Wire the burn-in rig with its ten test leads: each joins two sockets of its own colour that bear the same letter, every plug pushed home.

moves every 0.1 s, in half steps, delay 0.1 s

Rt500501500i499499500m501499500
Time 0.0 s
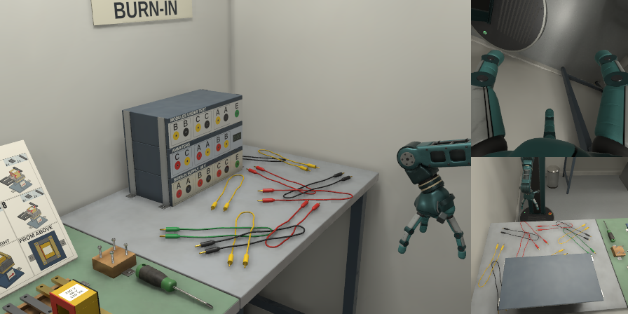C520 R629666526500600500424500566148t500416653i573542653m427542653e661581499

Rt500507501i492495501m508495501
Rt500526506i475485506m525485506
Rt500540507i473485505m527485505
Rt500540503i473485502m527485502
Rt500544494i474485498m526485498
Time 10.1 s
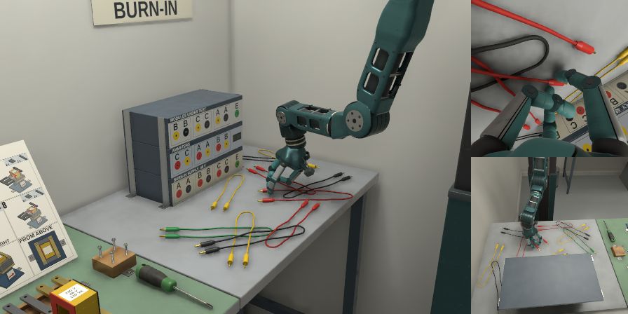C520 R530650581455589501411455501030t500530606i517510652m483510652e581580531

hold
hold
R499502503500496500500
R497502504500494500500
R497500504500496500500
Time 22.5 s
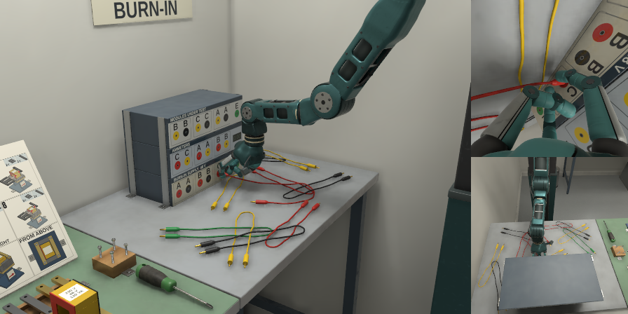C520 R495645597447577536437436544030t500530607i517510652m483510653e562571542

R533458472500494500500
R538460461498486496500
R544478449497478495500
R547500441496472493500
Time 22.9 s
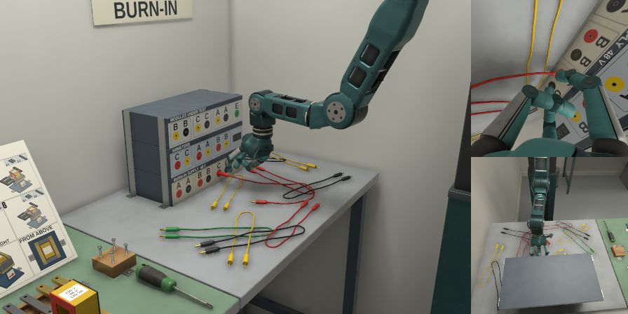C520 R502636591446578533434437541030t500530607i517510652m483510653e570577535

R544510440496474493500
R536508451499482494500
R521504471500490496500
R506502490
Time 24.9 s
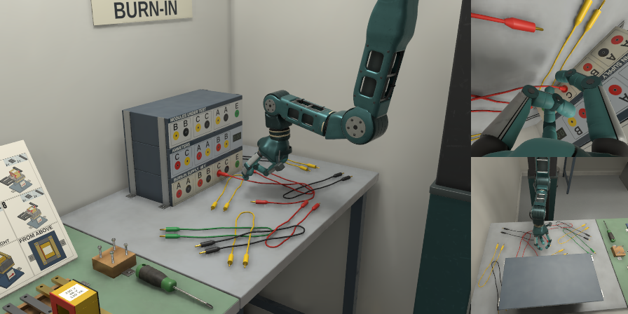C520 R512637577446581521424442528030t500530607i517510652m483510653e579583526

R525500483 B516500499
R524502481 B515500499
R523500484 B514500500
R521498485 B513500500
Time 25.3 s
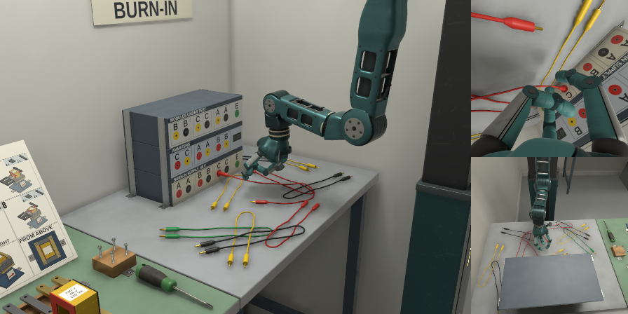C520 R512638577446582521424442529030t500529607i517510652m483510653e578583525

R520500486 B512500500
R516500487 B510500500
R513500491 B508500500
R510500493 B506500501
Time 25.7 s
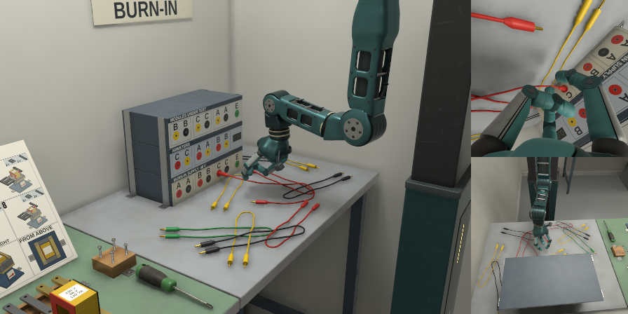C520 R512637577446582521424442529030t500530607i517510652m483510653e578584525

R508500494 B505500501
hold
R502500499
hold
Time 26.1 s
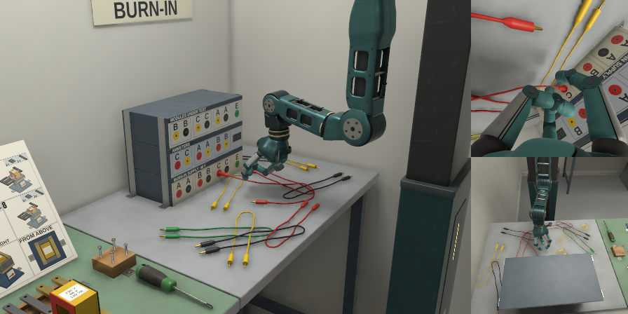C520 R512637577446582521424442529030t500530607i517510652m483510653e577584525

hold
R511494486499498498500
R521492470498492496500
R533500454497482490500
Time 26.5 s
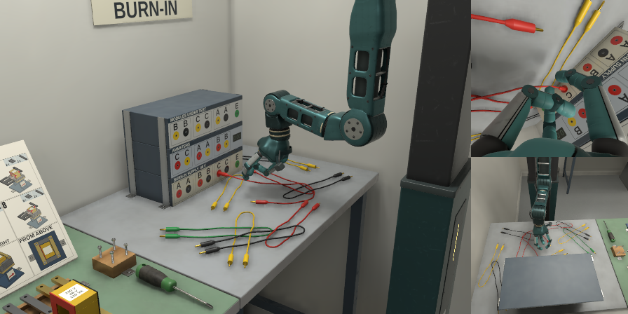C520 R513637576446582520423443528030t500530607i517510652m483510653e578584524

R539510445496472484500
R538518447496472484500
R530522458496478487500
R520524472498486492500
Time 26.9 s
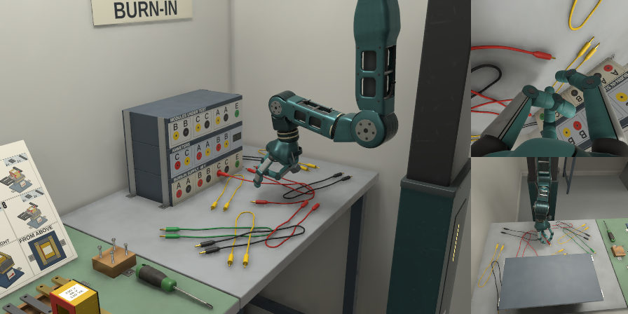C520 R521639565452587510414451515030t500530607i517510652m483510653e584583519

R511524486500494496500
R505516493
R502506499
hold
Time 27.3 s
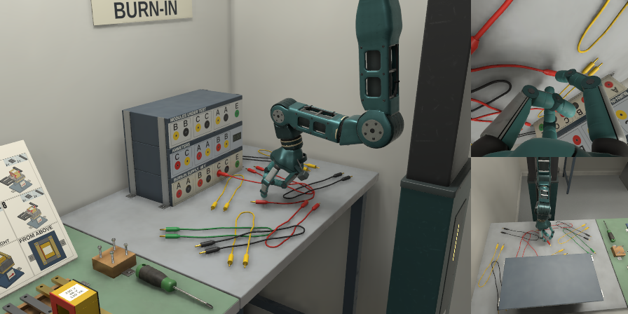C520 R524643560455589506411455510030t500529607i517510652m483510653e586583518

hold
hold
hold
R498516501498498501500
R496530500
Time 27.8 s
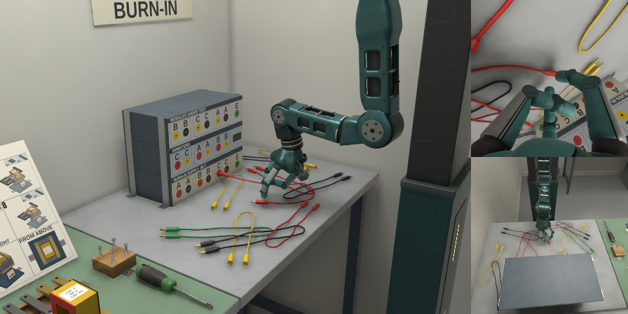C520 R524644560455589506411455510030t500530607i517510652m483510653e586583518

R497528499
R500518500
R500510500
R500506500
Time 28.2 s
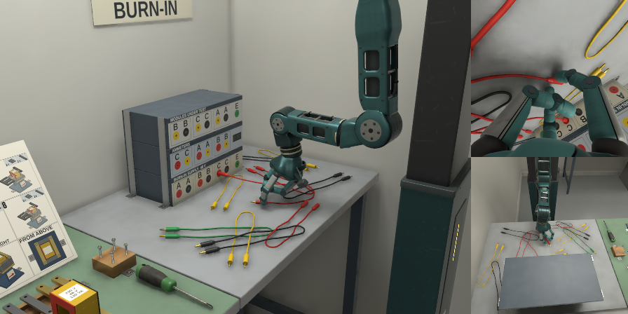C520 R524649560455589505412454510030t500530607i517510652m483510653e585583519

hold
hold
hold
Ri491495500m509495500
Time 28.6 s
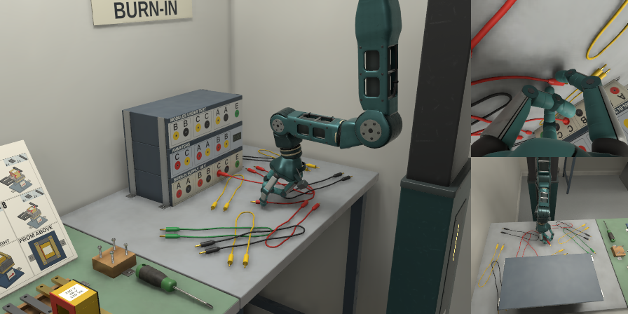C520 R524650560455589505412454510030t500530607i517510652m483510653e585583519

Ri478487486m522487486
Ri478487486m522487486
Ri479488484m521488484
Ri479488484m521488484
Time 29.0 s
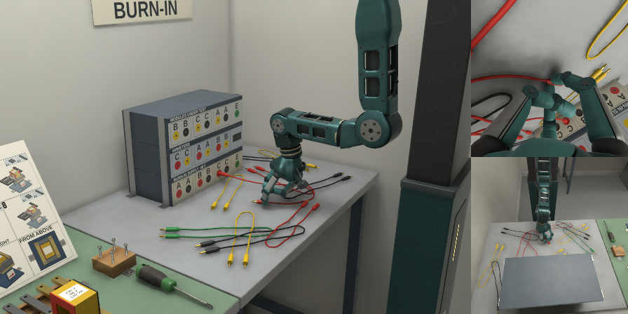C520 R524650560455589505412454510019t500530607i510506650m489506650e585583519

hold
hold
Rt500500499
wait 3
R490482480
R477468458
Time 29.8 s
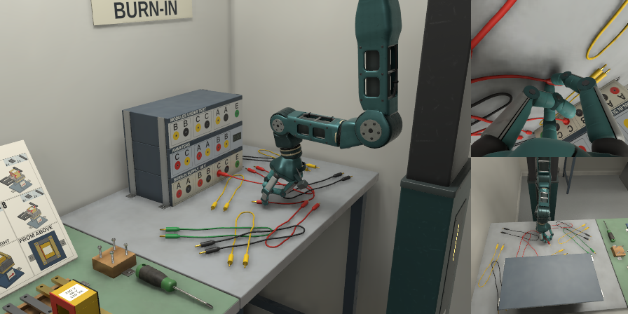C520 R524650560455589505412454510019t500530606i510506650m490506650e585583519

R462470436501500502500
R450478422
R445486416
R443490417499500503500
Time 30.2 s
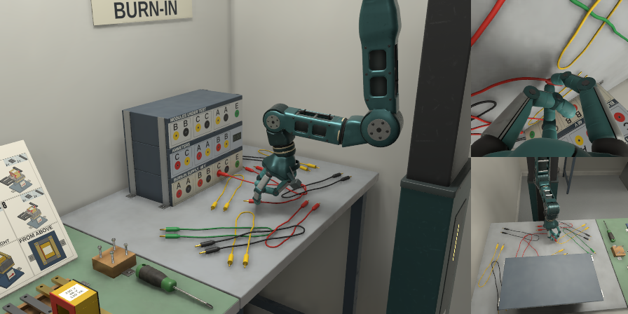C520 R516644548454589506412454510019t500529606i510506650m489506650e588583522

R443494417
R440496416
R440496416496498502500
R440494416
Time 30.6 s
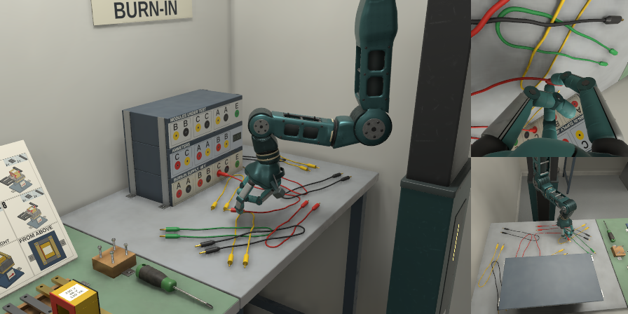C520 R503642529453588506412453510019t500530606i510506650m490506650e581583526

R440494416498500501500
R436494422
R426494450
R417496486497500499500
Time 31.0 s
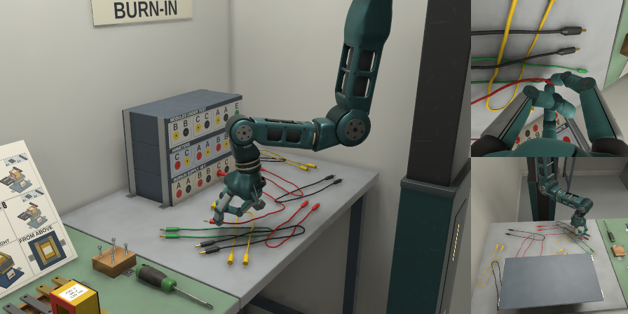C520 R490641511453588506413453510019t500530606i510506650m489506650e566583524

R422498532
R436500568499500498500
R446504585
R452506587
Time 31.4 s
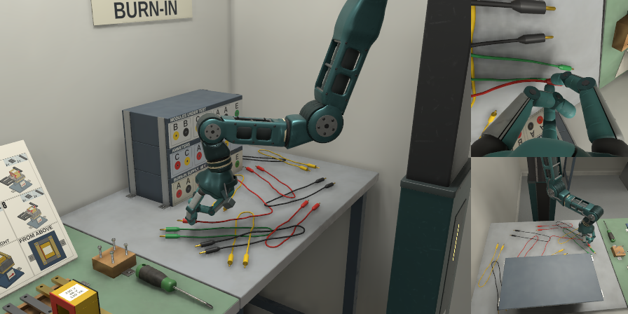C520 R474641516454589505412454511019t500529606i510506650m490506650e550580523

R460512576502500499500
R468520561
R479526538
R487528520
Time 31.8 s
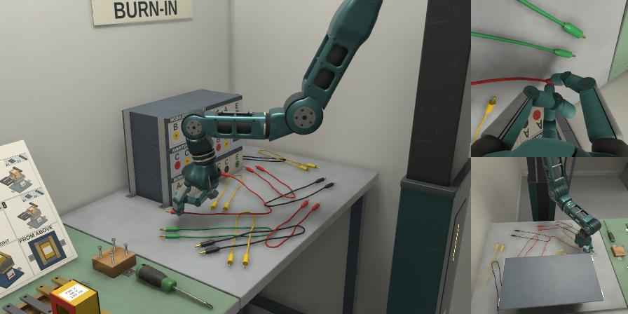C520 R464644532454589505412454510019t500530606i510506650m490506650e540576528

R496524509
R502518504
R502508499
hold
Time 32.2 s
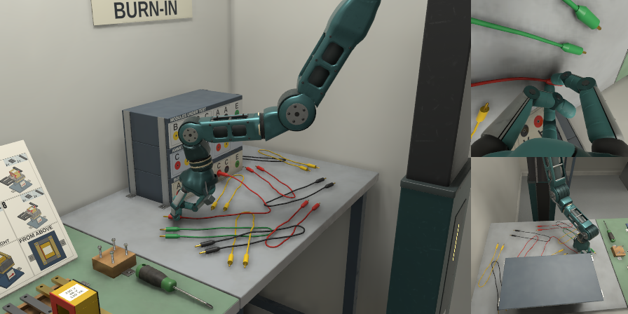C520 R463649535455589505412454510019t500529606i510506650m490506650e538575529

R500500500
hold
R500500500499500498500i496498495m504498495
Ri511506498m489506498
Rt500500501
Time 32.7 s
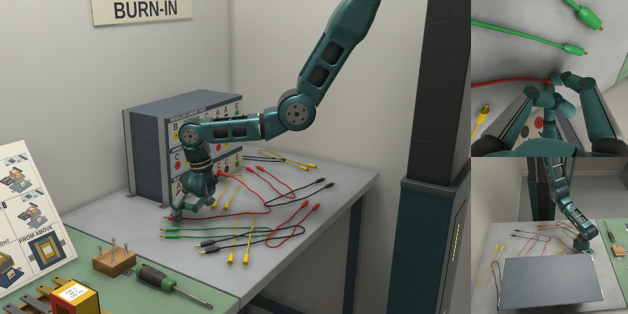C520 R463650535455589505412455510019t500530606i510506650m489506650e537575529

Ri512507499m488507499
R500500500i504502503m496502503
Ri499499504m502499504
Ri496498504m504497504
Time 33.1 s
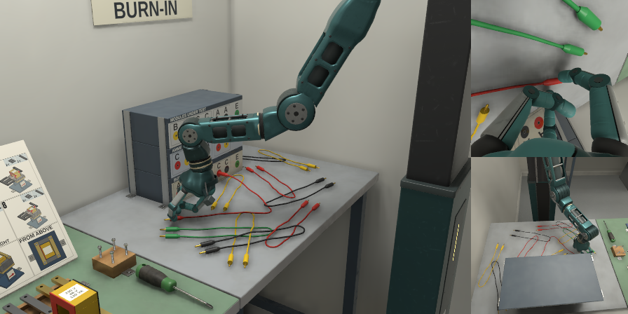C520 R463649535455589505411455510037t500530607i522512648m478513649e537574529

Ri496498502
hold
Rm502499500
hold
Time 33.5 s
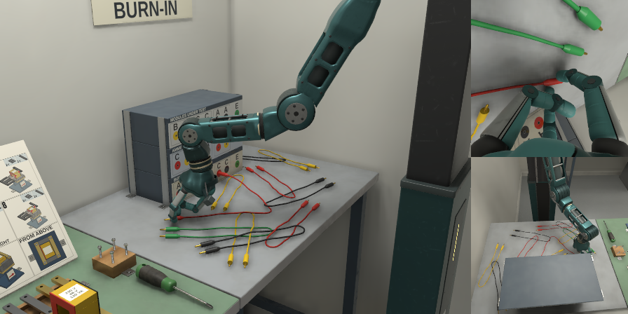C520 R463650535455589505411455510031t500530607i518510652m482511652e537574529

hold
hold
R502470504501502502500
R508444512501506502500
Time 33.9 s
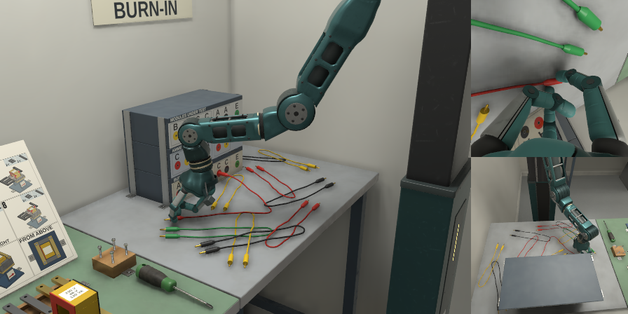C520 R463649535455589505411455510030t500530607i517510652m483510652e537574529

R525442537499512503500
R540452563500518504500
R549472581502522504500
R555490589501524502500
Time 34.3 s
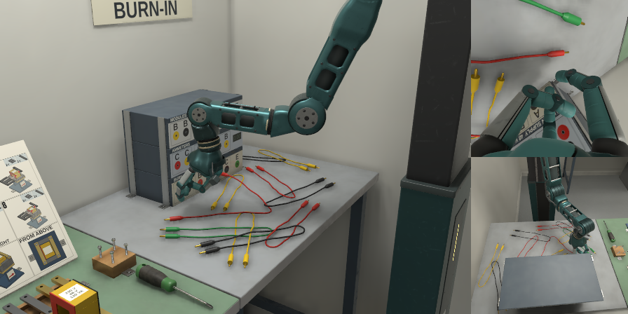C520 R469637545453588510414452519030t500530607i517510652m483510652e545578531

R555498589501526502500
R553500588501528502500
R553500588503530501500
R554502589503530501500
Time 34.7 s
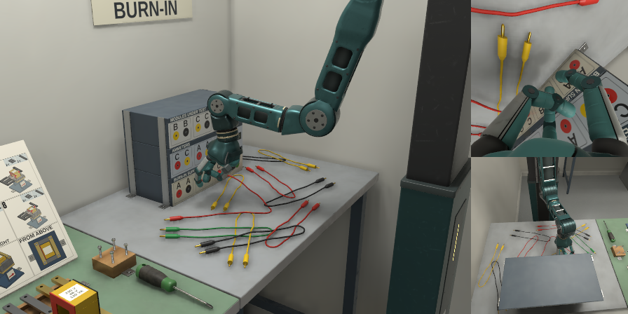C520 R481636565455587519421451536030t500530607i517510652m483510652e553580535

R553500588503530501500
R553500588501530502500
R553500588501530502500
R551500589502530499500
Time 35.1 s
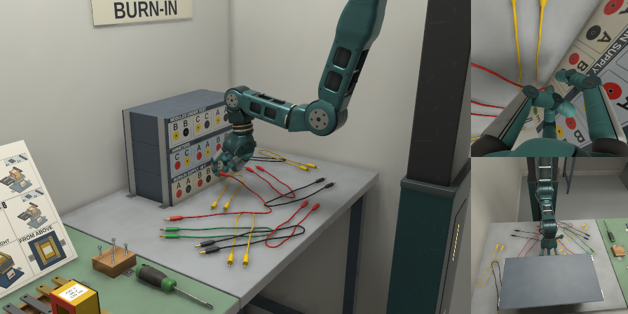C520 R493636585459586530432450553030t500529607i517510652m483510652e558581538

R551500589502530499500
R551502589502528499500
R552502590502524499500
R553504588500522500500
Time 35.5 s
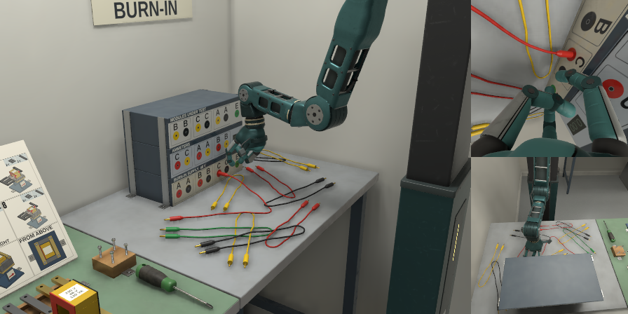C520 R504637605467586538444449566030t500530607i517510652m483510652e558580545

R546510580500518500500
R538520566499514498500
R522528540501510497500
R511532517
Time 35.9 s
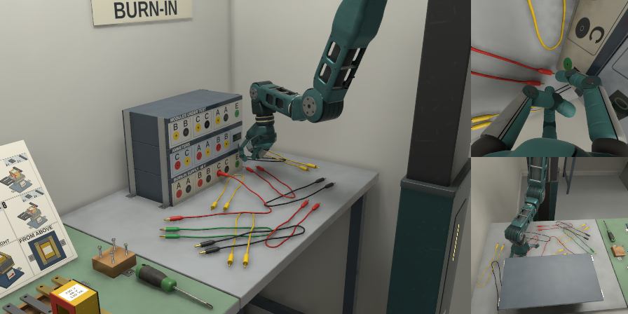C520 R514640621472587541453450573030t500530607i517510652m483510652e558577554

R502520504500502500500
R500506500
hold
hold
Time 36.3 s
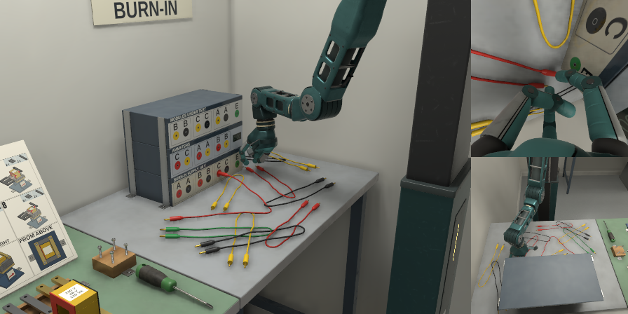C520 R515644622473587542454450573030t500530607i517510652m483510652e557576556

R502516499
R501532497500502500500
R501530497
R500518500
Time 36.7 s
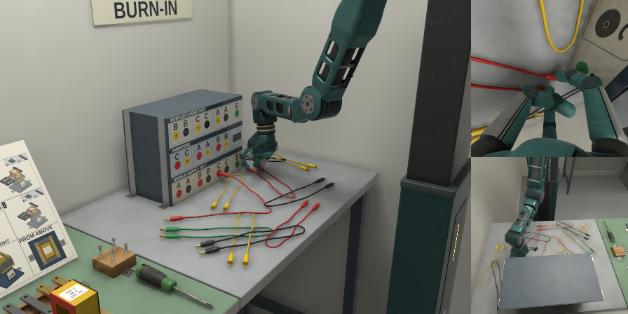C520 R515648622473587542454450574030t500530607i517510652m483510652e557576556

R500510500
R500504500
R500502500
hold
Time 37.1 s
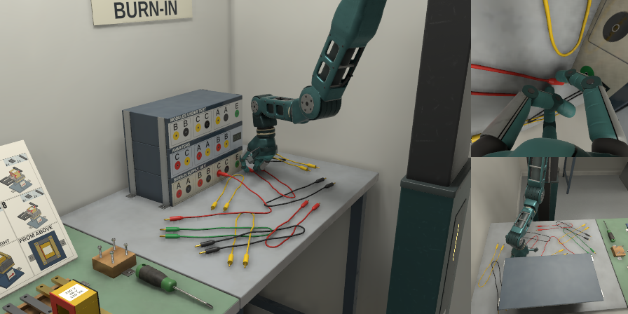C520 R515650622473587542454450574030t500530607i517510652m483510652e557576556

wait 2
Ri483490494m519489492
Ri478487486m522487486
Ri479488485m521488485
Ri479488484m521488484
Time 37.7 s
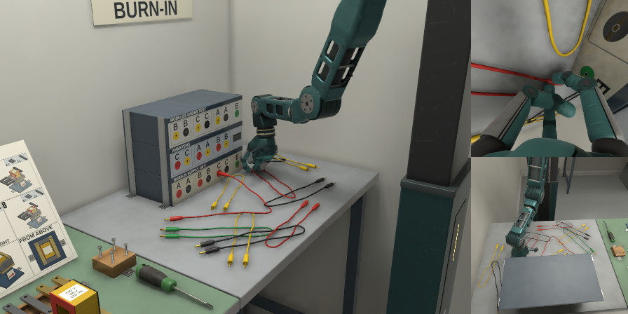C520 R515650622473587542454450574019t500530607i511506651m490506650e557576557

hold
hold
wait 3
R512480483505498502500
R522460464513496507500
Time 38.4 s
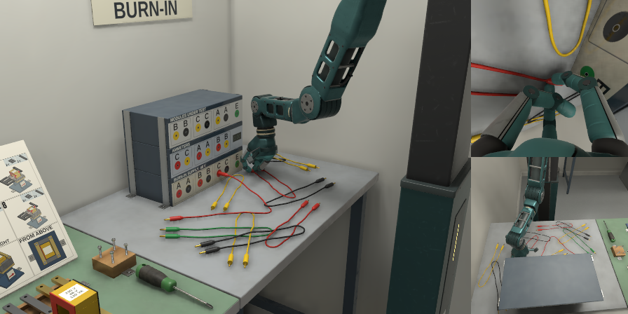C520 R515650622473587542454450574019t500530607i511506650m490506650e557576556

R530452452523492515500
R527450446531490522500
R499460436527486518500
R463476427514484511500
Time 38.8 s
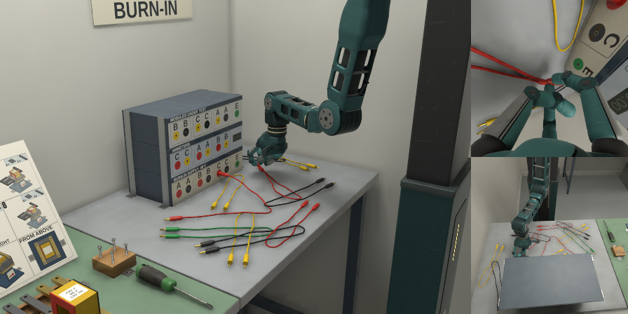C520 R520640613462576553457435562019t500530607i511506650m490506650e569583538

R443490426504482503500
R440496425496480497500
R442498424496480496500
R443498421496480496500
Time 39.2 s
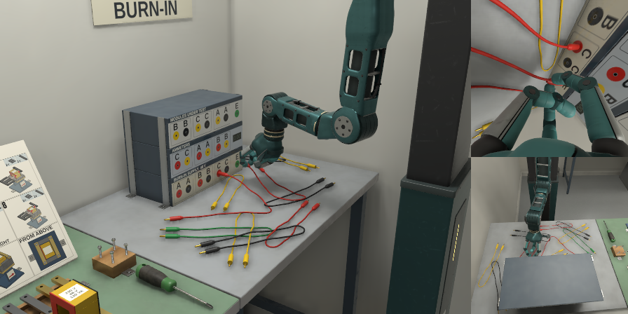C520 R509637597453572551451431553019t500530607i511506650m490506650e573584529

R443498421494480496500
R442500424494482496500
R445506429491484491500
R448510441488486486500
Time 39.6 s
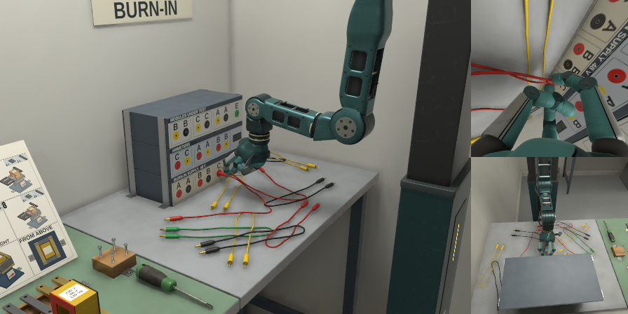C520 R497636579449575542442434548019t500529607i511506650m490506650e572583529

R455520473484492481500
R465528506483496479500
R476526519488498486500
R485518514
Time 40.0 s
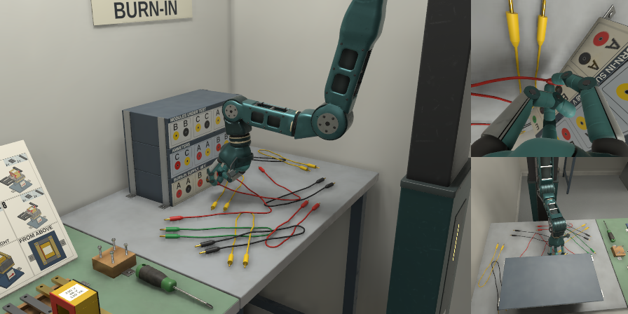C520 R487641572457585531431448549019t500530607i511506650m490506650e559582535

R492508506
R498502501
hold
hold
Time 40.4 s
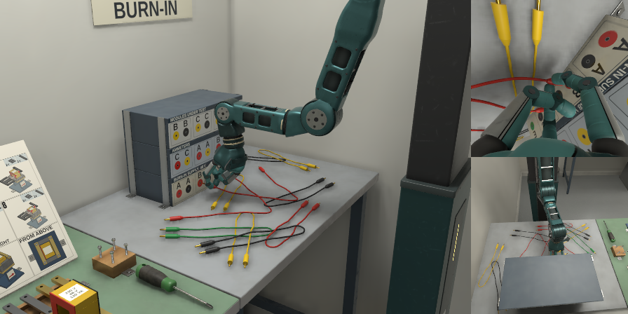C520 R485644574459587529429450550019t500530607i511506650m490506650e555580537

R496500504498500496500
R490500507497498495500
R490498507
R494500505
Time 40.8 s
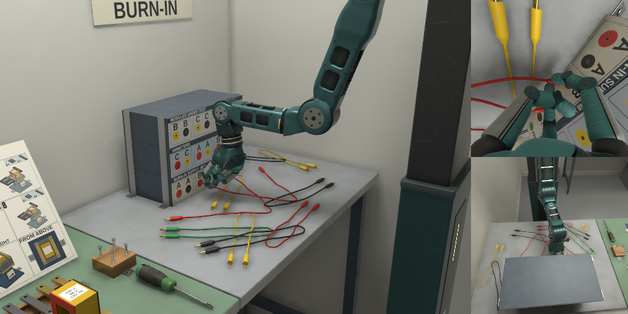C520 R484644575461588527428452550019t500530607i511506650m490506650e553580538

hold
R496500502
hold
R496500502
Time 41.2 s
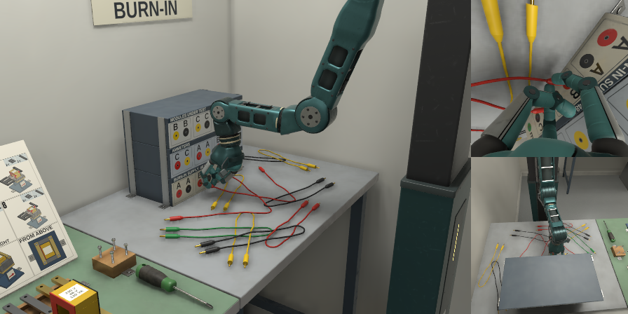C520 R483644575461588527428452550019t500530607i511506650m490506650e551579539

hold
R498500501
hold
hold
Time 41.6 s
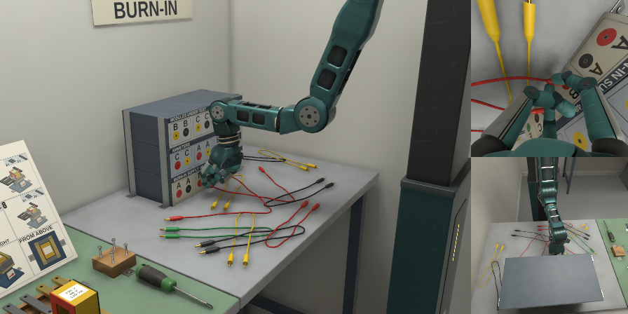C520 R482644576461588527428453550019t500529607i511506650m490506650e551579539

R496498504
R490498507
R488500508
R490500507
